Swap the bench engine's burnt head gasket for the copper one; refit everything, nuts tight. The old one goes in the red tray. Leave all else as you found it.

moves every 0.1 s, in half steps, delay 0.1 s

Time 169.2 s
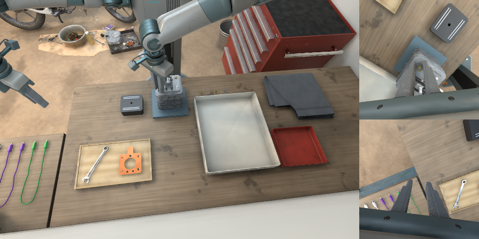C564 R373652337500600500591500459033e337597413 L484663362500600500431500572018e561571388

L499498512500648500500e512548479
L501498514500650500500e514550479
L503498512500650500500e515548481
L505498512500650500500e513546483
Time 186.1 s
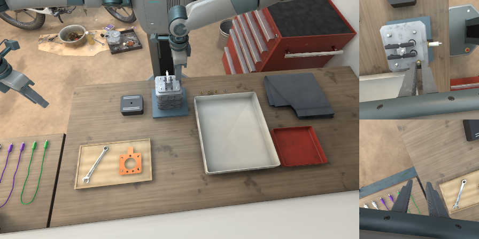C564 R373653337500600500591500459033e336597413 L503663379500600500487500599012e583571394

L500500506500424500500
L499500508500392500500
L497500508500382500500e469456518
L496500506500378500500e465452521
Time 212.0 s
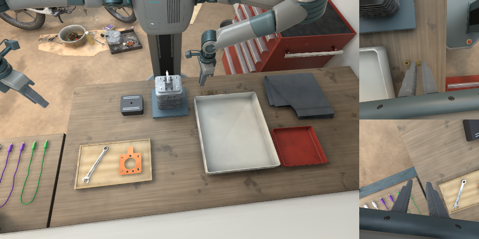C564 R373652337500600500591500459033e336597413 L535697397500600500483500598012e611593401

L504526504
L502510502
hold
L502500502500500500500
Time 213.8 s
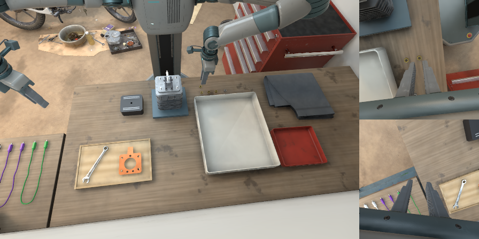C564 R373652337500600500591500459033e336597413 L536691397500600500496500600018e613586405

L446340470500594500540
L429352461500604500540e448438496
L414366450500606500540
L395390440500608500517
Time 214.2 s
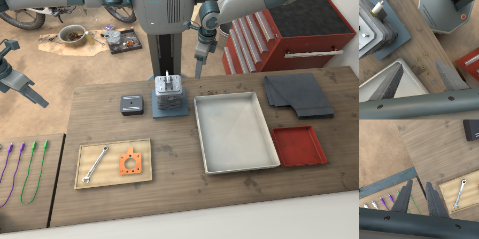C564 R373653337500600500591500459033e336597413 L530668393500600499535501594081e608573409

L380416429500608500500
L368448422500606500500e373512417
L366474420500602500500e367524416
L385490433500584500500
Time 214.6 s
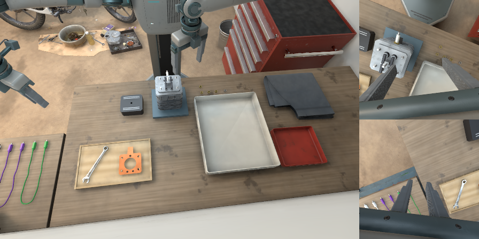C564 R373653337500600500591500459033e336597413 L510649382500600500586500552112e593570400

L412498449500564500500
L448500470498538500500
hold
hold
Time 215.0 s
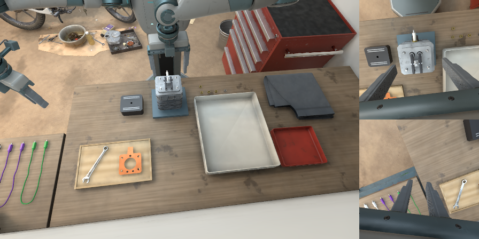C564 R373653337500600500591500459033e337597413 L494648372501600501599499513112e577574390

hold
hold
hold
hold
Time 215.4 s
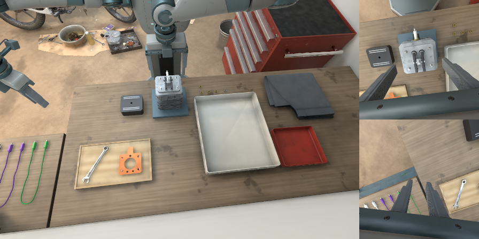C564 R373652337500600500591500459033e337597413 L493648371500600500599500511112e576574390

L502518502
L502540502
L502572502
L502590502e496548476
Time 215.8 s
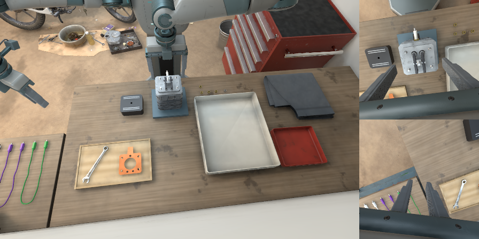C564 R373652337500600500591500459033e336597413 L493652371500600500599500511112e576575389

L502582502e496540480
L502560504
L502532504
hold
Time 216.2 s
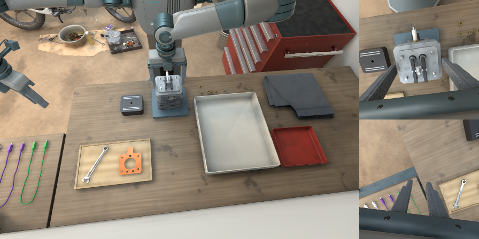C564 R373653337500600500591500459033e337597413 L493665371500600500599500511112e575581386

hold
hold
hold
L502498502500500500467
hold
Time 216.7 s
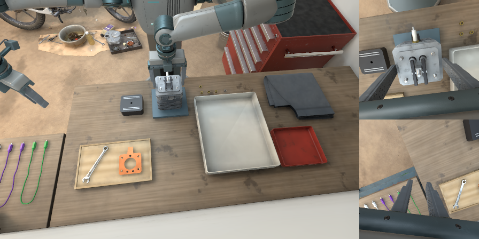C564 R373653337500600500591500459033e336597413 L493666371500600500599500511112e575582386

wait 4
L502494502
L502486502
L502470502
L500456502
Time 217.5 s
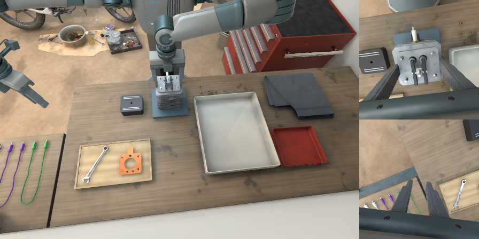C564 R373653337500600500591500459033e336597413 L493666371500600500599500511095e575582386

L500454504
L500458504
L502472504
L502482502
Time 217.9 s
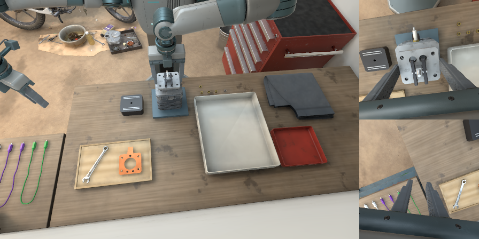C564 R373652337500600500591500459033e336597413 L493659371500600500599500511095e576579387

hold
hold
hold
L492488495
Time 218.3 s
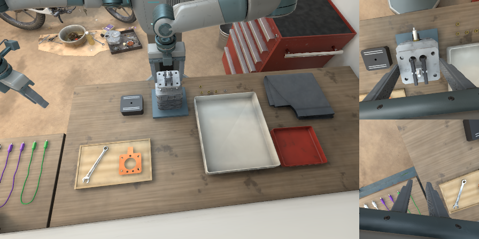C564 R373653337500600500591500459033e336597413 L493658371500600500599500511095e576579387

L475478484
L441474458
L409478433e400506474
L383490413e369516468
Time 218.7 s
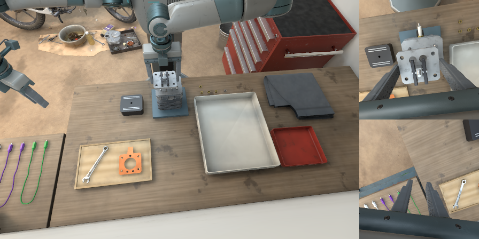C564 R374652337500600500591500459033e336597413 L488655367500600500599500511095e572578386

L372506403e355528469
L377536407e357550469
L387570416e369570472
L406606429496502502500e384586473
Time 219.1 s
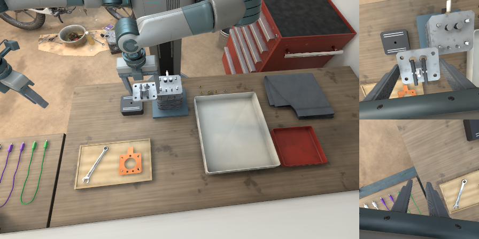C564 R373653337500600500591500459033e336597413 L467657352501600501599499511095e550582381

L421632440
L432646449
L443650456
L455644467
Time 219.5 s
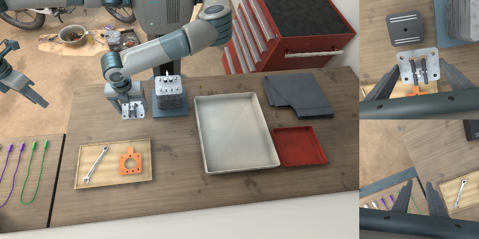C564 R373653337500600500591500459033e337597413 L455675342500600501599500510095e533596377

L472634480
L487610491
L496586498
L500558502
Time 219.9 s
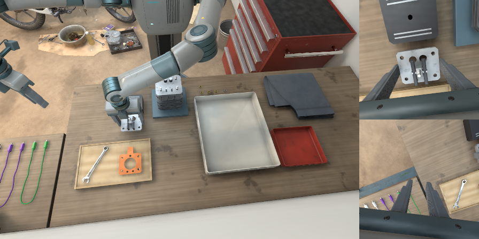C564 R373653337500600500591500459033e336597413 L449699338500600500599500510095e524612376

L502534502
hold
hold
hold
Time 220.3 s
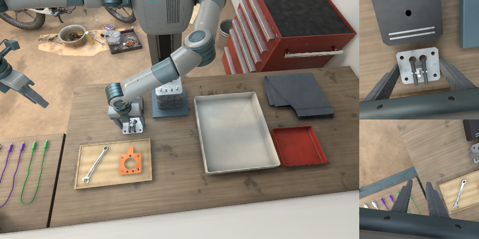C564 R373653337500600500591500459033e336597413 L449706337500600500599500510095e523617376

L502500504500500500517
hold
hold
hold
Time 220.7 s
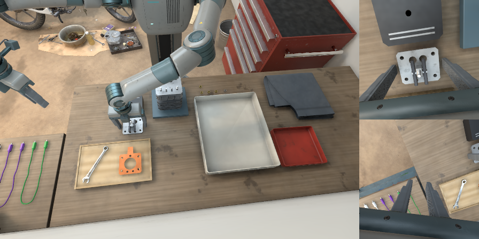C564 R373653337500600500591500459033e336597413 L449706337500600500599500510112e523617376

L502496502
L502482502
L502460502
L504422504
L509386507e508430505
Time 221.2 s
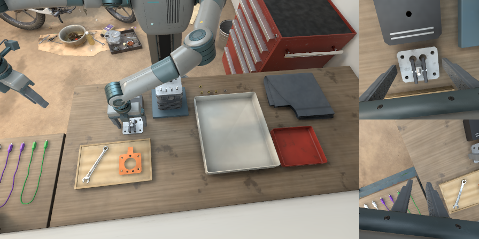C564 R373653337500600500591500459033e337597413 L449704337500600500599500510112e523616376

L519356517
L532342526500500500515
L545336537
L556340546
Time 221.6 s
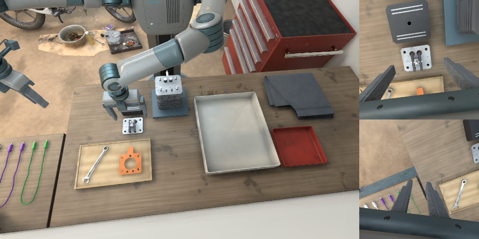C564 R373653337500600500591500459033e337597413 L451684339500600499599500510121e528603376

L573358559
L590382571e600414522
L611420586e622430525
L628454597e636448526
